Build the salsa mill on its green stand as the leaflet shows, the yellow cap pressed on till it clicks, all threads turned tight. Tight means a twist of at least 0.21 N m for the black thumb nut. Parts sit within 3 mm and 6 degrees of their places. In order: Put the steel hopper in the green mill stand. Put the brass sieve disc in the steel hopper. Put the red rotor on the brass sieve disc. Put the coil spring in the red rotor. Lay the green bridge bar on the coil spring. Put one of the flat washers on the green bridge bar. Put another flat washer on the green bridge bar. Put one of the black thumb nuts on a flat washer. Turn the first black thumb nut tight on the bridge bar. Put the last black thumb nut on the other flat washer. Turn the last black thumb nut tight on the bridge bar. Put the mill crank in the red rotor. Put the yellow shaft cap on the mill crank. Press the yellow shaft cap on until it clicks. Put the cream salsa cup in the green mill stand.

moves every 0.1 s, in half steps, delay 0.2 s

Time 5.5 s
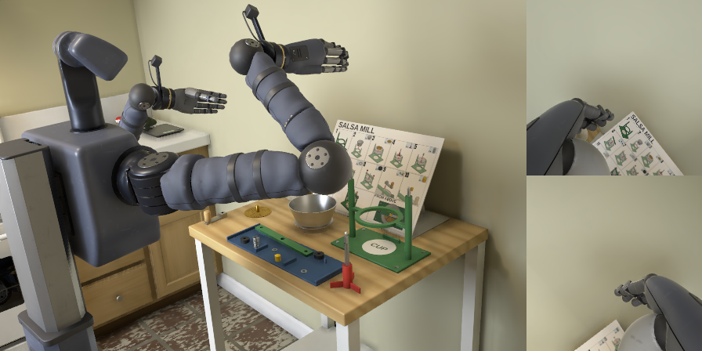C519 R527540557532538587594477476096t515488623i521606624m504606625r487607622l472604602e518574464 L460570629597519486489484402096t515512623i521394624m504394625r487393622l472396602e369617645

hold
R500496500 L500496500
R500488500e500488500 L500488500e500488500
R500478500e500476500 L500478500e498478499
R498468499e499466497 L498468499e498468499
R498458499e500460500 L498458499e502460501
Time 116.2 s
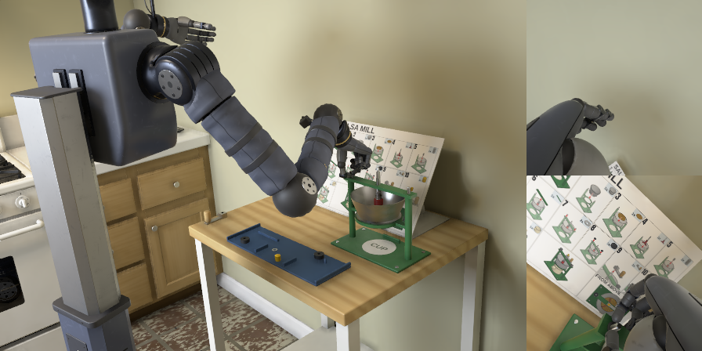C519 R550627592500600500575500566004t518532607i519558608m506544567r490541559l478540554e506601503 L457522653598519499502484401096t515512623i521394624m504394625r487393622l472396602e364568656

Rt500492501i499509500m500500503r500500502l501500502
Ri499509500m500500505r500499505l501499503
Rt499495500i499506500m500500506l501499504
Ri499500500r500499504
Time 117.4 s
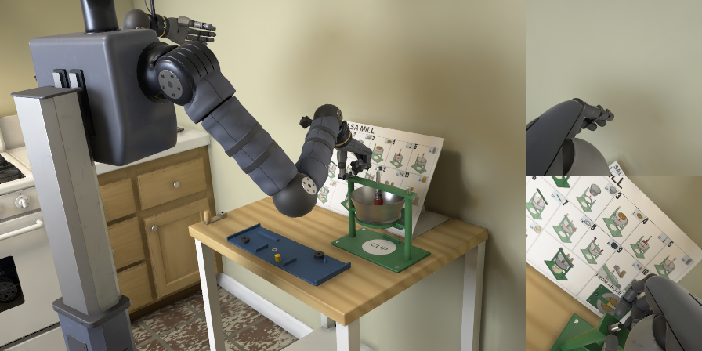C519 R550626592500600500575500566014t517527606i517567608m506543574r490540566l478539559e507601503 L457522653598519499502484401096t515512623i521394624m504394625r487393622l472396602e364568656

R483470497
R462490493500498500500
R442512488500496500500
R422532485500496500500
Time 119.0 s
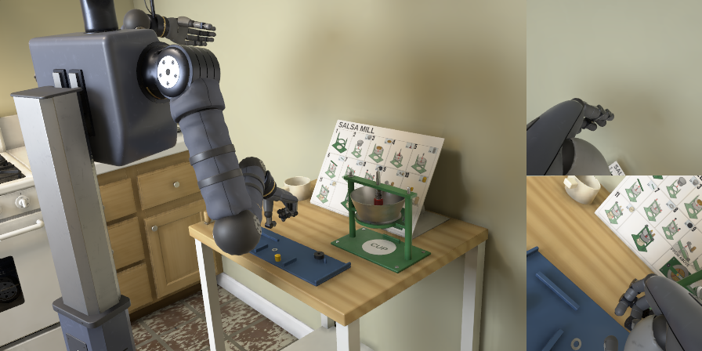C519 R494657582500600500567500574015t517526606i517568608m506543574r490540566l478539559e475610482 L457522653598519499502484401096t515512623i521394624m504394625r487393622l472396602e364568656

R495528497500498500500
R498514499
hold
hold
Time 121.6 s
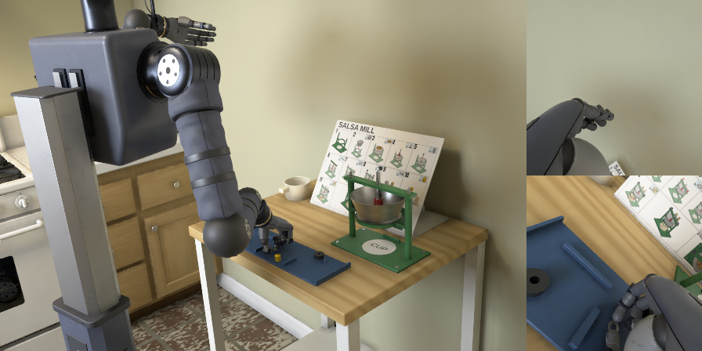C519 R492674581500600500566500575003t517533607i518559608m506543574r490540566l478539559e471611483 L457522653598519499502484401096t515512623i521394624m504394625r487393622l472396602e364568656

Rt500504498i500497499m500500497
Rt500503499m500500497r500500497
Rm500500497r500500497l500500498
Rm500500497l500501498
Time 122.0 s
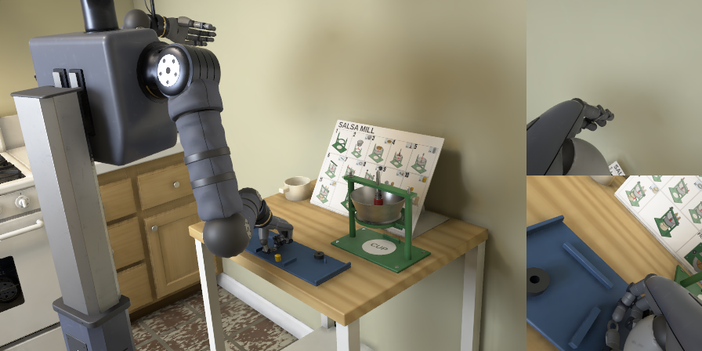C519 R492674581500600500566500575003t518533606i518559608m507543571r490540563l479539557e471611483 L457522653598519499502484401096t515512623i521394624m504394625r487393622l472396602e364568656

hold
R500498500m500501498r500501498l500501498
R503482499500502500500
R506460499500506500500
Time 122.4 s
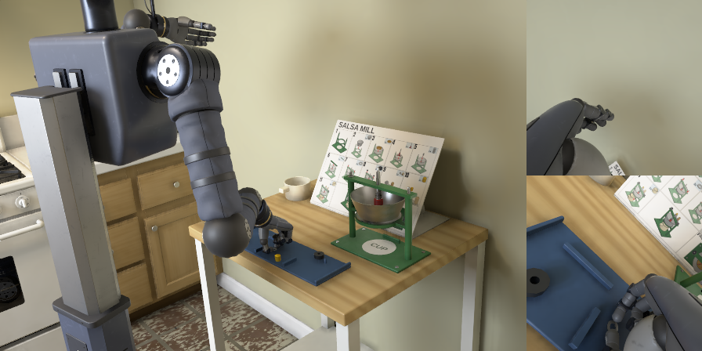C519 R492674581500600500566500575003t518533607i518558608m507544568r490540560l478540555e471611483 L457522653598519499502484401096t515512623i521394624m504394625r487393622l472396602e364568656

R517436496500512500500
R529418492500516500500t500502499r500501500e514496497
R544412485500518500500l501500501
R559414480500520500500r500501501
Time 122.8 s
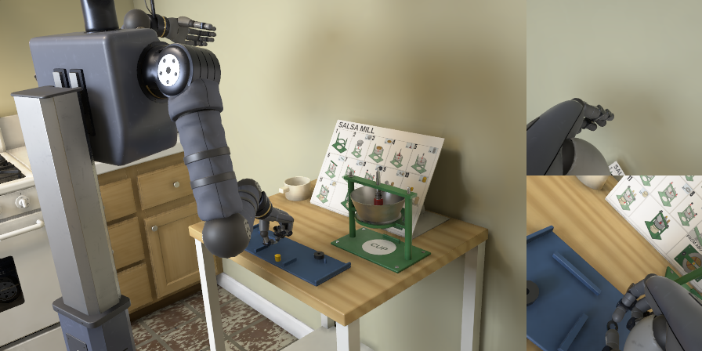C519 R495663580500600500571500570004t518533607i518558608m507544567r490541559l478540553e472610482 L457522653598519499502484401096t515512623i521394624m504394625r487393622l472396602e364568656

R567422478500522500500
R575428478500522500500
R578434476499520502500r500500499
R582440473498520499500t499502499
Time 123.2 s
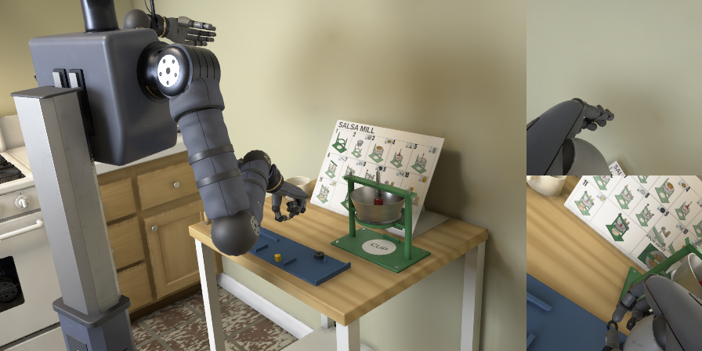C519 R510643575500600501582500557004t518533607i518558608m507544567r490542560l479540554e477609482 L457522653598519499502484401096t515512623i521394624m504394625r487393622l472396602e364568656

R585444473498520499500m500499501r499500500e547488508
R588446472500520500500r500500501
R591450471500522500500
R593454471498522499500
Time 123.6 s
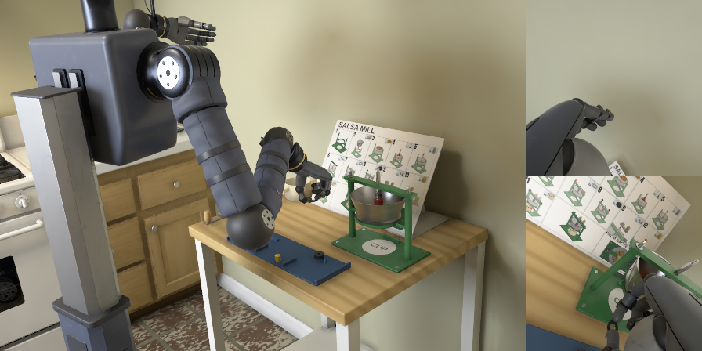C519 R529630570500600501590500544003t517533607i518558608m507544568r490542560l479540554e487607484 L457522653598519499502484401096t515512623i521394624m504394625r487393622l472396602e364568656

R593458471498520499500
R593460471500520500500
R593464471500520500500
R596468470498520499500
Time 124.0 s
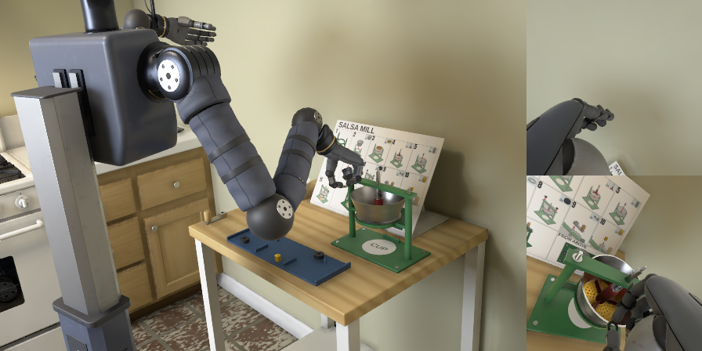C519 R546622564500600500595500531003t517533607i518558608m507543568r490542560l479540555e496604487 L457522653598519499502484401096t515512623i521394624m504394625r487393622l472396602e364568656

R594474469499520497500e542476512
R588480472501520498500e538476511
R574492475500516500500
R559502480500512500500
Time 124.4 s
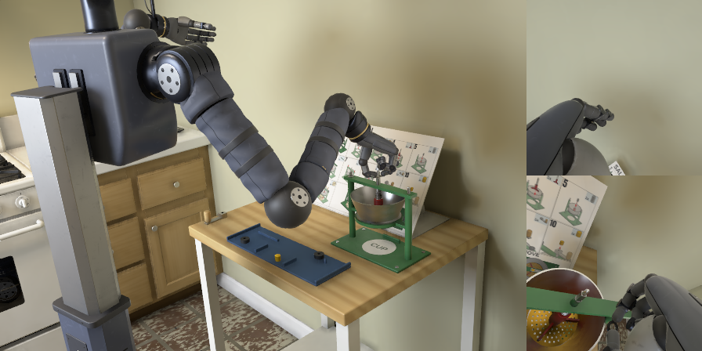C519 R567616557500600500599500516003t517533607i518558608m507543568r490542560l479540555e505599490 L457522653598519499502484401096t515512623i521394624m504394625r487393622l472396602e364568656

R539518486501510498500
R521530492499506497500
R508530498
R502522501
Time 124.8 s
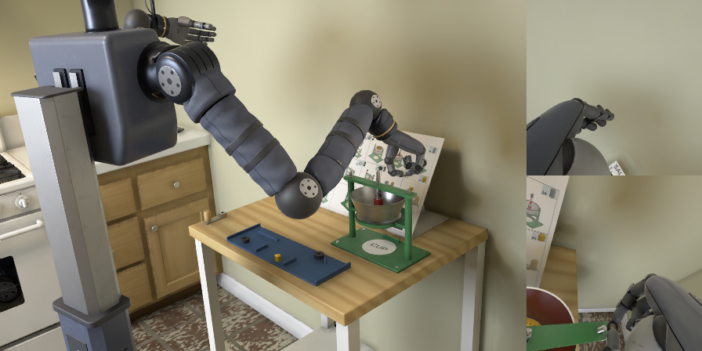C519 R579619553500600500600500507003t517533607i518558608m507543568r490542560l479540555e507598492 L457522653598519499502484401096t515512623i521394624m504394625r487393622l472396602e364568656

R498514499
hold
hold
hold
